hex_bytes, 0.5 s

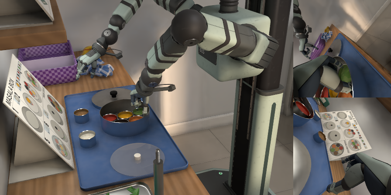R -282 545 1317, -33 94 -5, -61 -26 -75, 48, tips 12 -2 104, 13 80 106, 5 37 62, -8 34 55. L -48 609 1112, -9 99 -5, 42 0 -91, 35, tips 13 -6 105, 13 -70 105, 5 -37 53, -8 -36 47. Base. Camera 655, -2 44 90, 100 4 0

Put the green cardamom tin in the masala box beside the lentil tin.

83583E80682B80387F69C80080080080080080080080080080080080080180B81C800800800BFC80687380E7FA7AA802800800800800800800800800800
